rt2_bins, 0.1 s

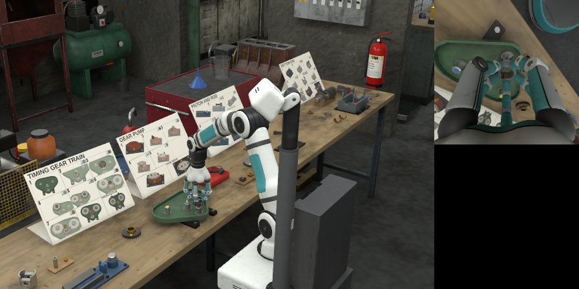R 557 -175 104, 1 0 -100, 15 99 0, 27, tips 0 -23 147, 23 -8 147, 14 17 146, -12 16 145, -19 -7 146. Base. Camera -710 1381 1247, 55 -73 -41, -80 -60 0

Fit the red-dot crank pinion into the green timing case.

0 128 128 124 128 129 128 235 128 128 128 129 128 129 128 128 128 128 128 128 128 127 128 128 128 128
